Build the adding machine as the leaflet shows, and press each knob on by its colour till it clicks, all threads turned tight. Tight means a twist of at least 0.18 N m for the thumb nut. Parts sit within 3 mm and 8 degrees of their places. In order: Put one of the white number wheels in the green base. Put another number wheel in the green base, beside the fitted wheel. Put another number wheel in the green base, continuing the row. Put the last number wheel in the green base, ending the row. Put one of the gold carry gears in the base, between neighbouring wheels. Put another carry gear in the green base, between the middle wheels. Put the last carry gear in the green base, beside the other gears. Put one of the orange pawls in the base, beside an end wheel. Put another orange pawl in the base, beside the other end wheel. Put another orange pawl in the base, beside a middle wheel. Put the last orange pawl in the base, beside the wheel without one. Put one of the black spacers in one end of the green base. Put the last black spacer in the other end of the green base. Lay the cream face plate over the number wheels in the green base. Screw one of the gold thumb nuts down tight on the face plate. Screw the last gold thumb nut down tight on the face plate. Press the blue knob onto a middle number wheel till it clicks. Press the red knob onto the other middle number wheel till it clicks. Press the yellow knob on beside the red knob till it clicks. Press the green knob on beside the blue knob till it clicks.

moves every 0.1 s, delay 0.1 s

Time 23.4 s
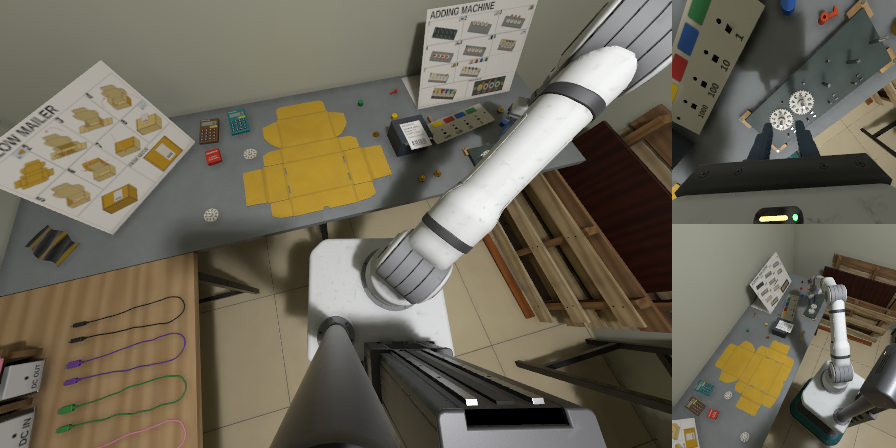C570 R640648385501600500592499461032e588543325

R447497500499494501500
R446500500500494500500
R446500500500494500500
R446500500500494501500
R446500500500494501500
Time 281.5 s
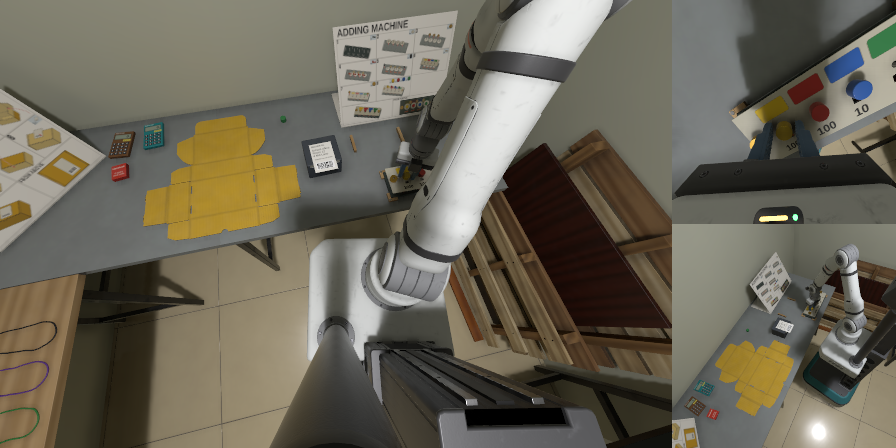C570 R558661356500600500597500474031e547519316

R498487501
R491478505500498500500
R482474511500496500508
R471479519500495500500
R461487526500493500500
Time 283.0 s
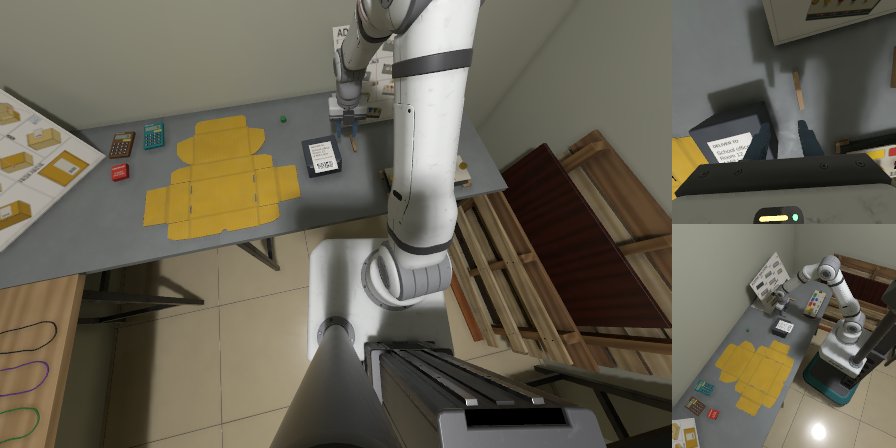C570 R501649392500600500600500510039e519526326

R456500529500491501500
R456500529500491500500
R455500528500492500500
R455500529500492501500
R456500529501492501500
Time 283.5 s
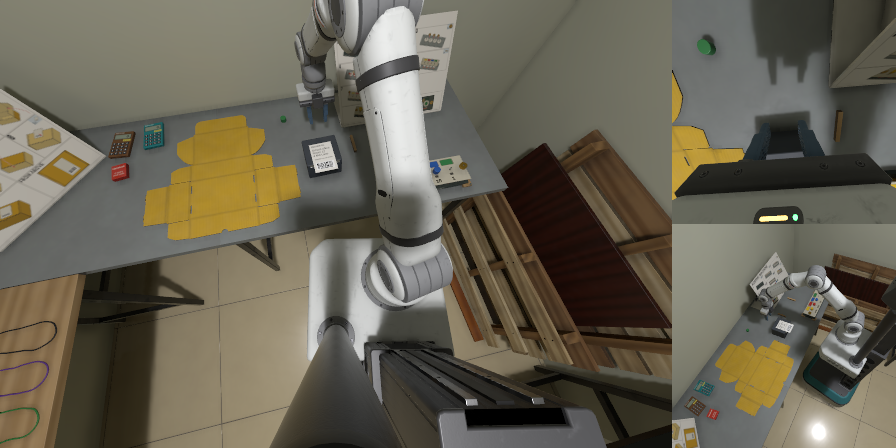C570 R479649406500600499597500524039e509535334

R456500529501492500500
R455501529500492500500
R456504529500492501500
R459510527501492501500
R465516523501493501500
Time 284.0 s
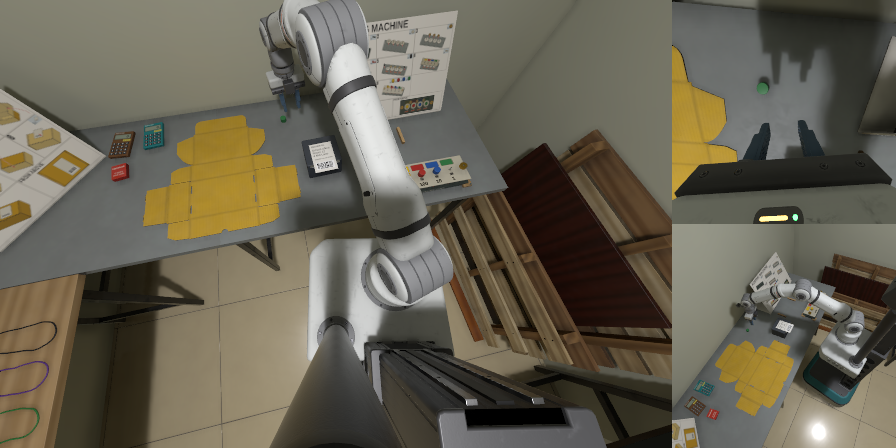C570 R455651422500600499592500538039e496554344

R475521516500495500500
R486523510
R494519504501499501500
R498512501
R500505500
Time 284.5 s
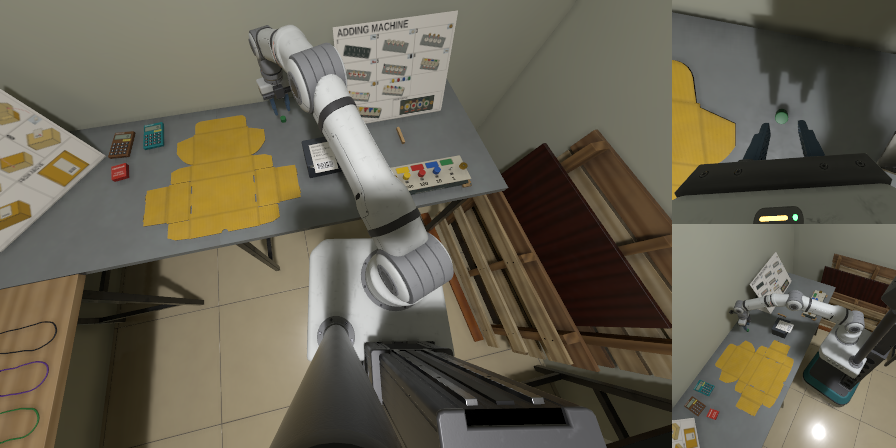C570 R445661428500600499590500544039e488573350

hold
hold
hold
hold
R499504500500500500493
R497508500
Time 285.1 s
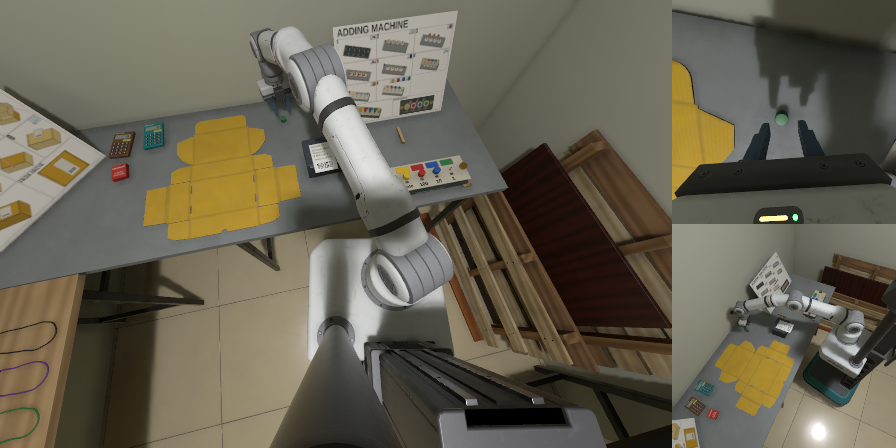C570 R445663428500600500590500544039e488573351

R497511500500500499500
R498512500
R499511500
R499511500
R500510500
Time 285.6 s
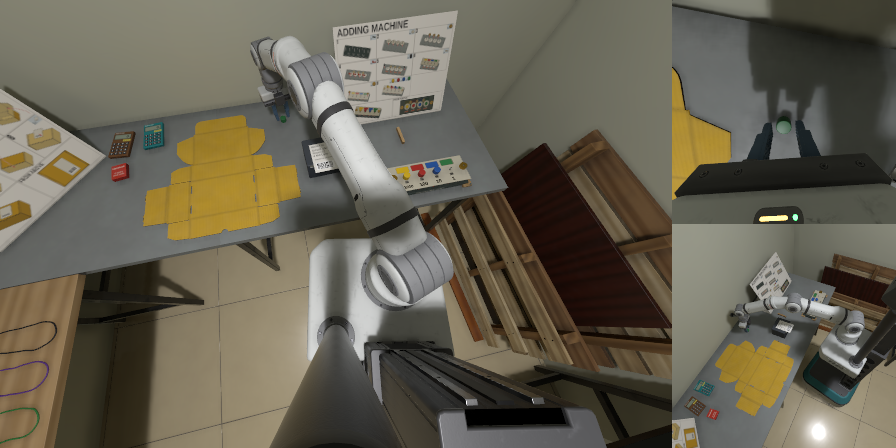C570 R444668428501600500590500544032e487577351

R500508500
R500504500
hold
hold
R500500499500500500468
hold
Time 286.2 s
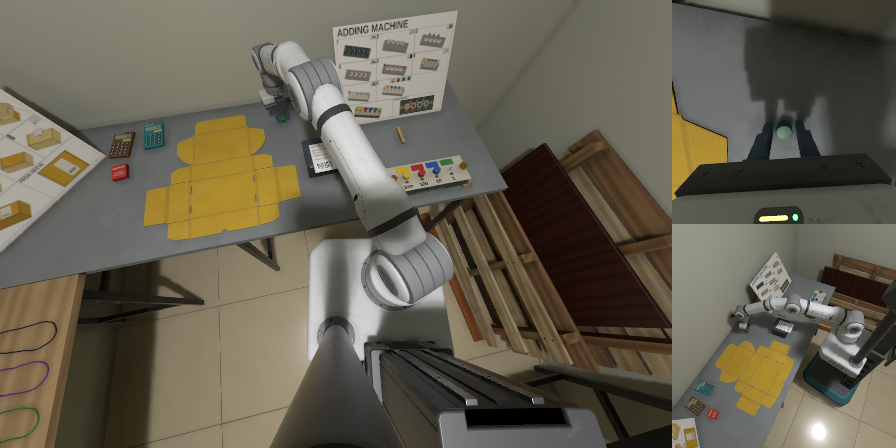C570 R444671428501600500590500544032e487579352

hold
hold
hold
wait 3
R500493500
R501484500
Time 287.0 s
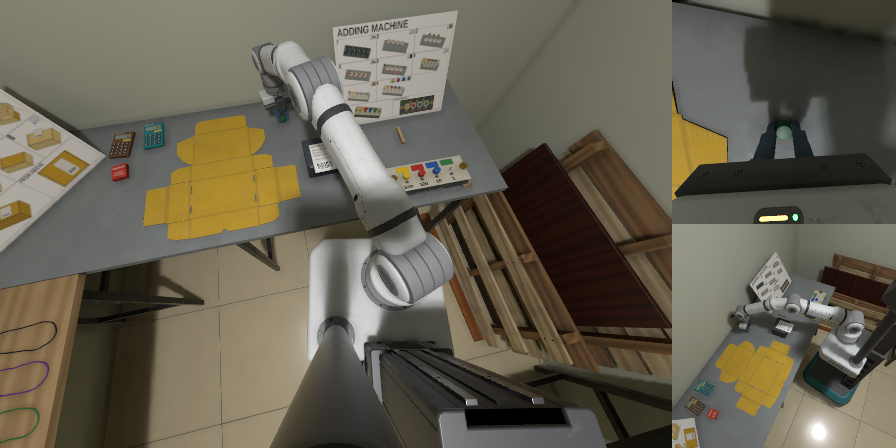C570 R444671428501600500590500544021e487579352

R504470499500501500500
R509461496
R523462490500502500500
R537469484500504500500
R547480481500505500500
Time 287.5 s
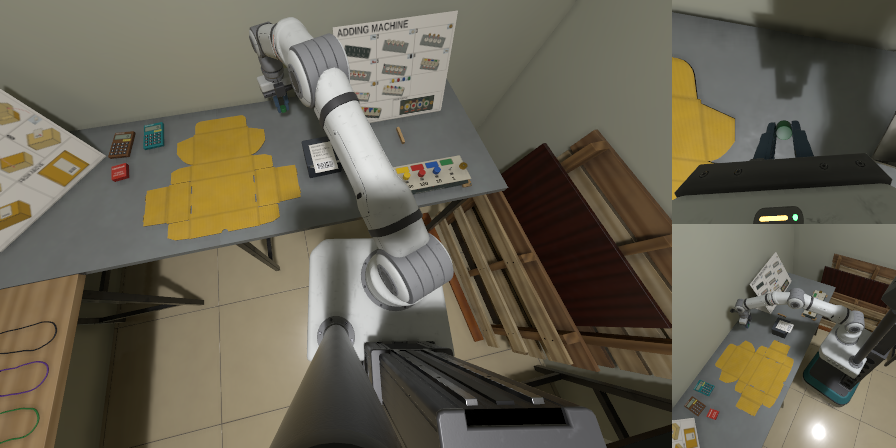C570 R449656426500600500590500543021e491565348

R550490479499505500500
R552497479499505500500
R552499479500505499500
R552499479500505499500
R551499478499505500500
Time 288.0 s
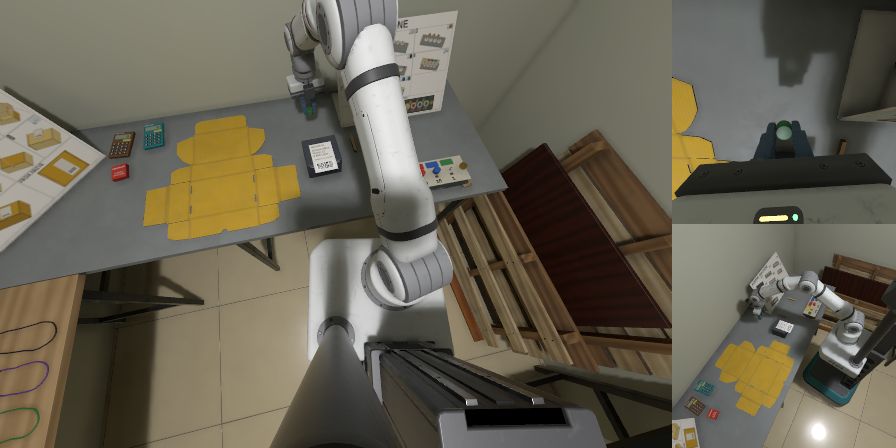C570 R476651415500600500594500534021e506543341

R552500479499505500500
R552500479500505499500
R551500479500505499500
R551499478500505500500
R552499479500505500500
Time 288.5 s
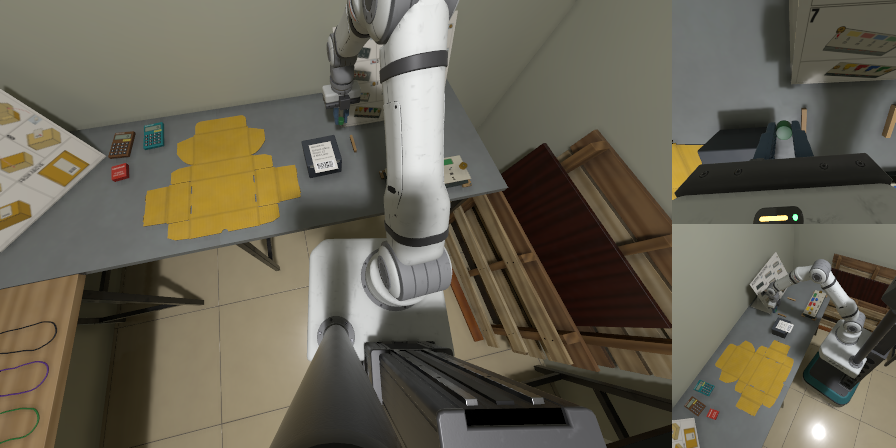C570 R504651404500600500597500525021e520532334

R552499479500505499500
R551500479499505499500
R551500479499505500500
R551500479500505500500
R551499479500505499500
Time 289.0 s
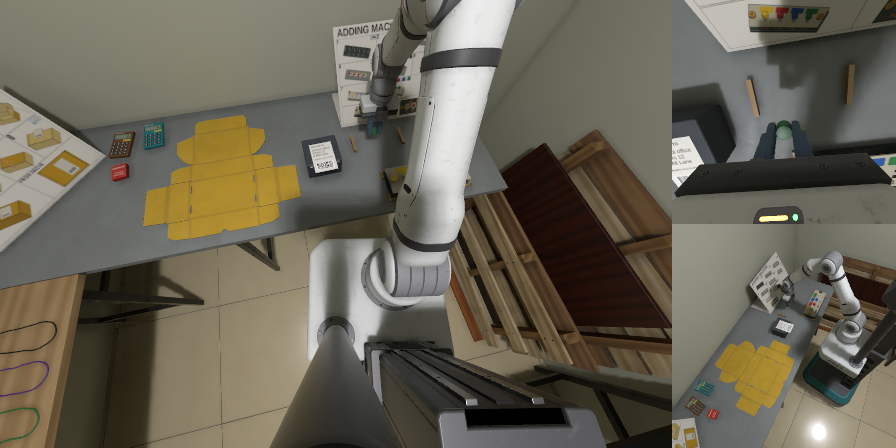C570 R533650392500600500599500516021e534525327

R551499479500505499500
R552500479500505499500
R552500479500505500500
R551499479500505500500
R551499479499505499500
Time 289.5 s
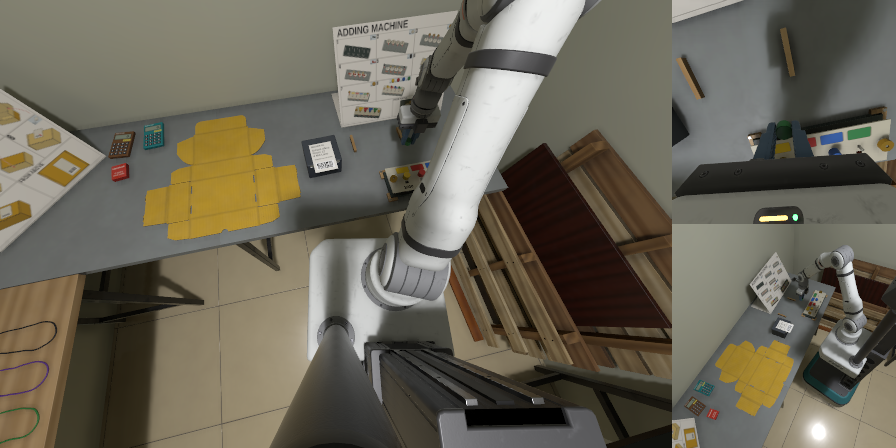C570 R561650381500600500600500506021e547521320

R551500480499505499500
R550502481500505499500
R547503481500505499500
R539505484500504500500
R529508489500503500500
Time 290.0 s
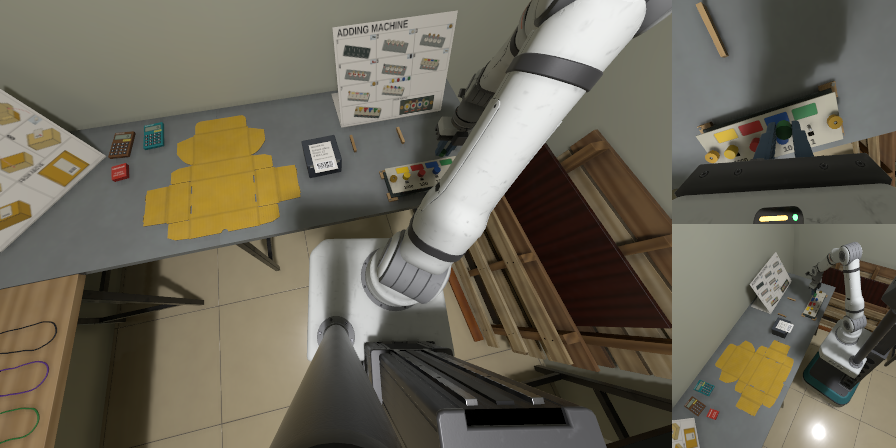C570 R589651370500600500600500497021e560521316

R517510494
R507510497
R502506499
hold
R500500500500501500500
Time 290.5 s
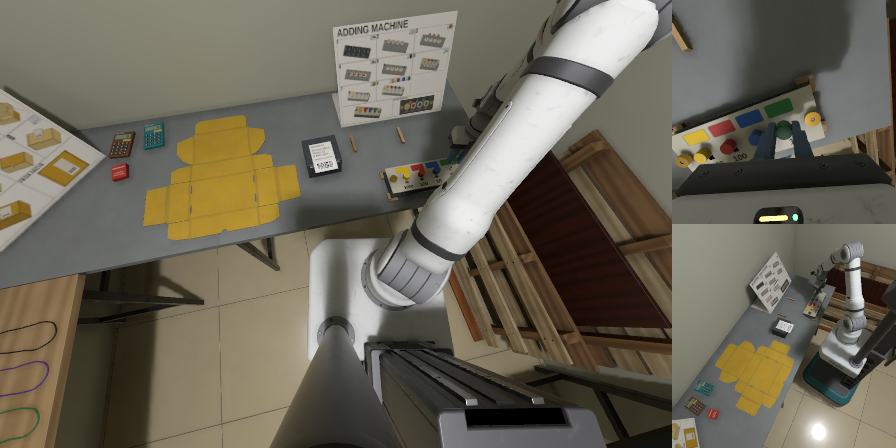C570 R597655366500600500600500494021e566524317

hold
hold
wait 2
R500501496
R501504492
R501506493
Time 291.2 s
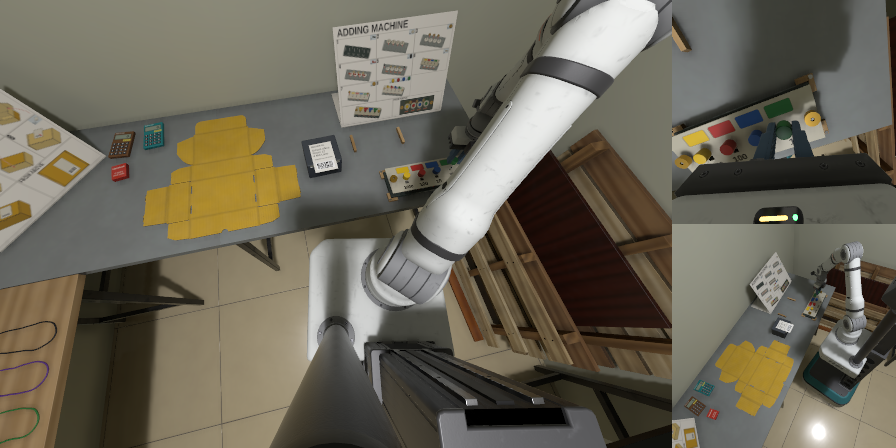C570 R597656366500600500600500493021e566524316

R500507496
R500507498
R500505499
R500504500
R500503500
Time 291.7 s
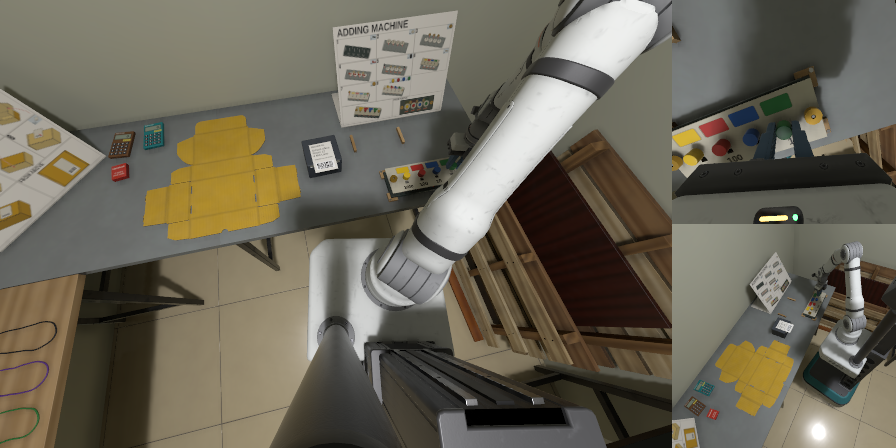C570 R598659363500600500600500493021e567525317

R500502500
hold
hold
R500504500
R500507500
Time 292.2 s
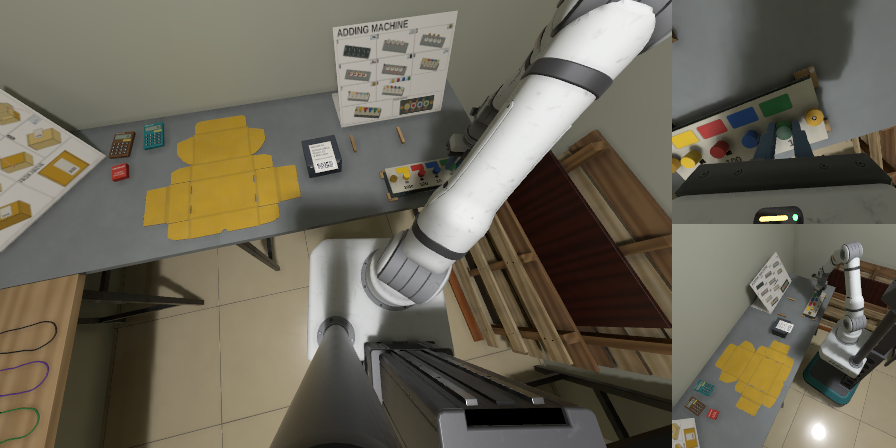C570 R598660363500600500600500493021e568525318

R500508500
R501509500
hold
hold
hold
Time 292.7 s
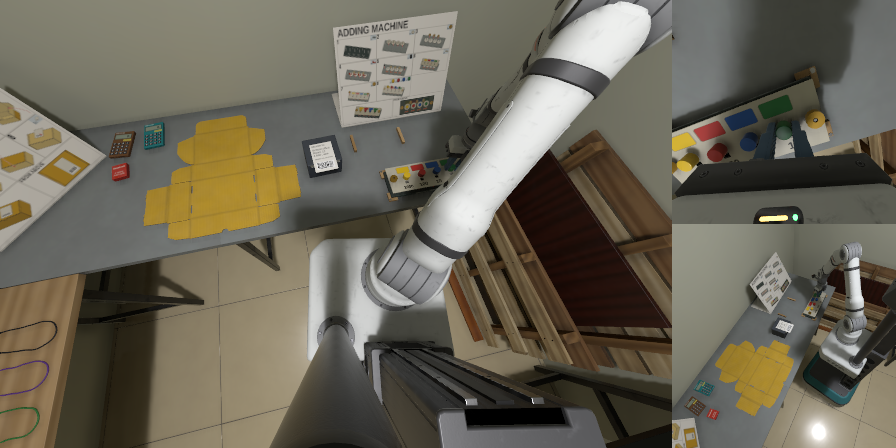C570 R598662364500600500600500493022e569526319

R500505500
R500502500
R500499500
R500497500
hold
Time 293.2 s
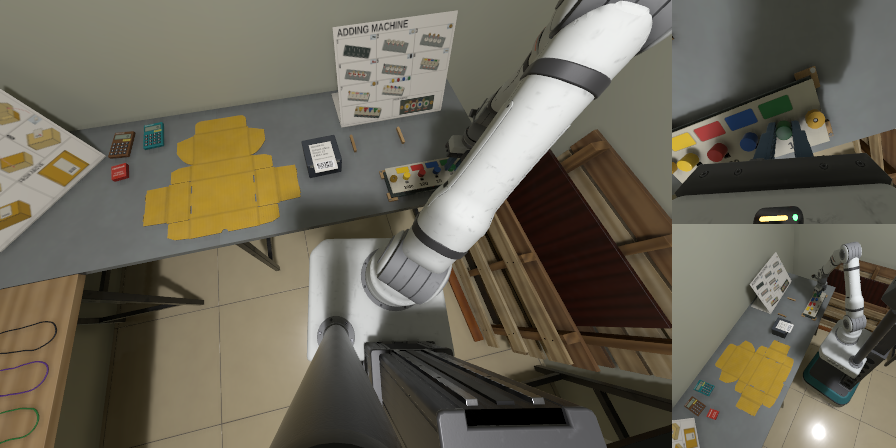C570 R598662363500600500600500493021e568526319

hold
hold
R500497500500500500510
hold
hold
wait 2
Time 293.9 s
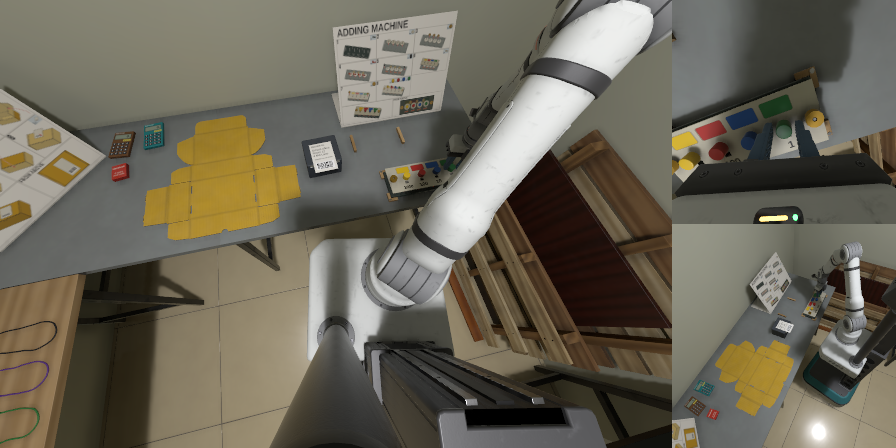C570 R598661364500600500600500493031e568526318

hold
R500493500
R500485500
R500473499
R500462499
R499453498
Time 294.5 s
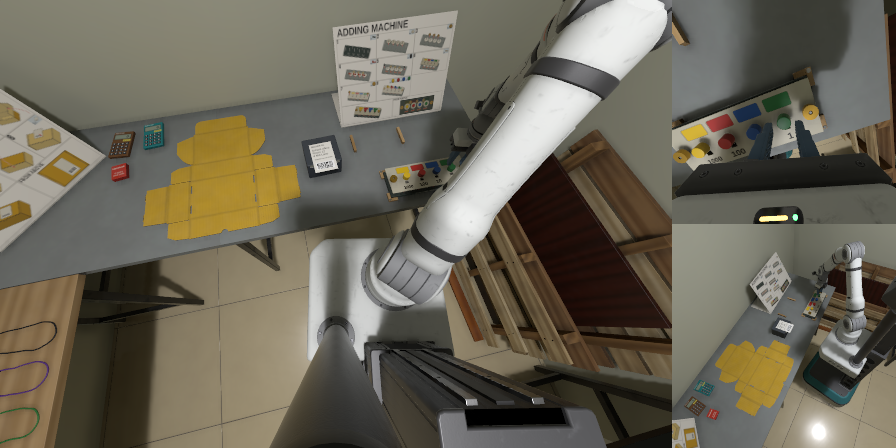C570 R598652363500600500600500493031e565523315

R498448498
R497449496
R496453494500500500529
R494463492
R493472490
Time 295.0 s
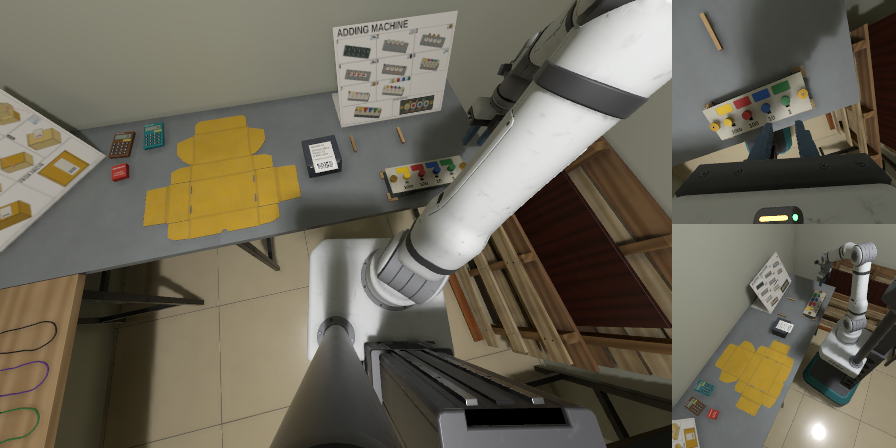C570 R596626361501600501600499493031e555513299

R494484490
R495493492
R497499495
hold
hold
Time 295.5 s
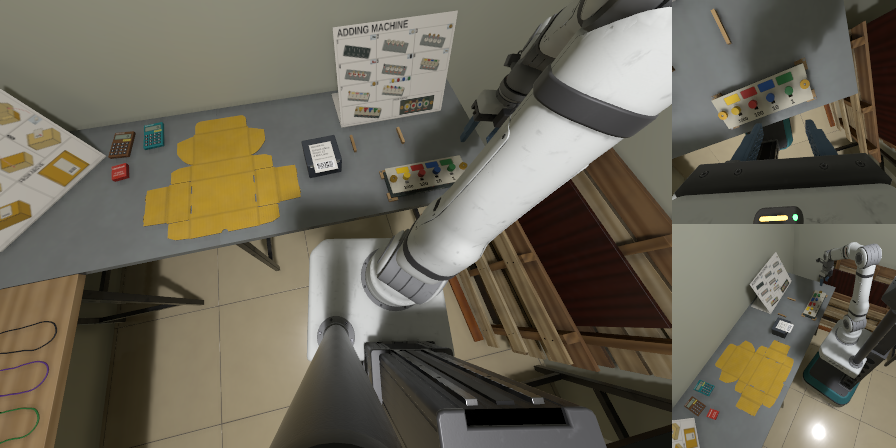C570 R594620357500600500600500493060e550510292

hold
hold
hold
hold
hold
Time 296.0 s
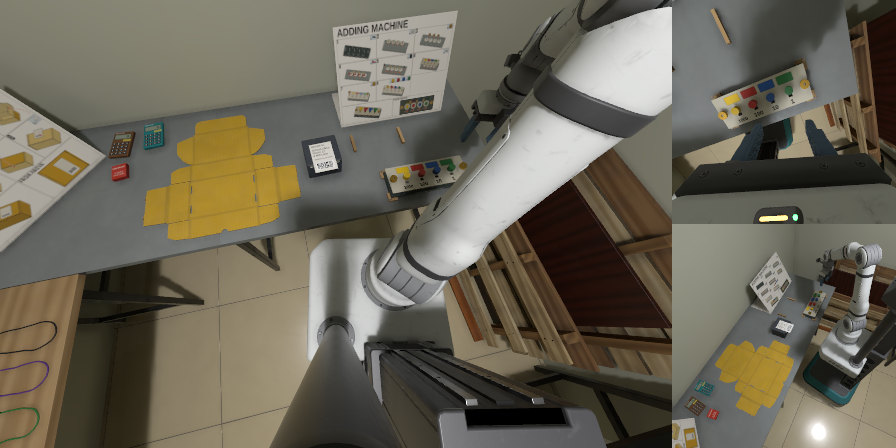C570 R594620357500600500600500493060e550510292

hold
hold
hold
hold
hold
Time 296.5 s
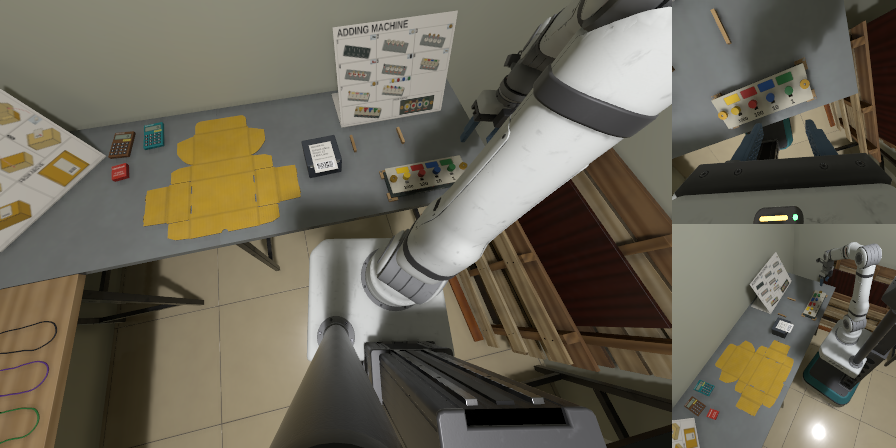C570 R594620357500600500600500493060e550510292

done
